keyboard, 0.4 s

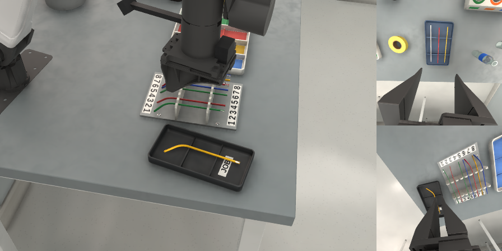R -17 501 543, -2 100 -2, 41 2 91, 11. L 185 490 1101, 1 100 2, 33 -2 94, 75. Camera 618, 1 74 67, 100 -2 0

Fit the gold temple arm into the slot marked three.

R> d34 f16 s19 k13 q1 j3
